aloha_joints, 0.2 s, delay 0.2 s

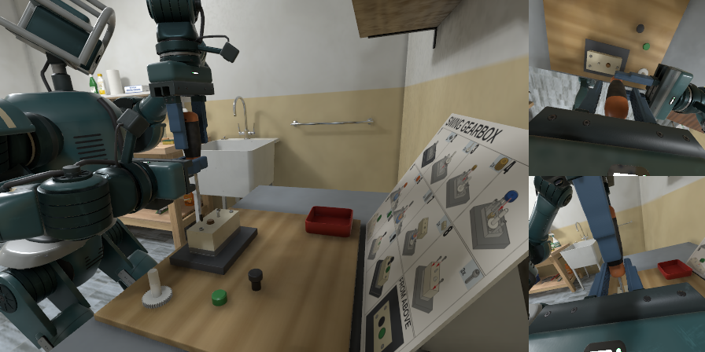R joints 73 77 -80 116 -2 41 -96, 419 -147 1062, 17 99 0, 99 -17 -1, 26. L joints 121 -15 -94 54 120 -98 -119, 421 -144 1104, 1 0 -100, -17 -99 0, 50. Torso joints 337. Base. Camera 641 -580 1159, -20 94 -26, 98 20 -6
[2.104, -0.266, -1.632, 0.941, 2.096, -1.707, -2.084, 0.45, 1.275, 1.336, -1.401, 2.021, -0.029, 0.717, -1.676, 0.24, 0.337, 0.000, 0.000, 0.000]

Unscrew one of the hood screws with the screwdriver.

[2.088, -0.258, -1.635, 0.968, 2.084, -1.690, -2.070, 0.45, 1.273, 1.336, -1.400, 2.021, -0.025, 0.718, -1.679, 0.00, 0.337, 0.000, 0.000, 0.000]
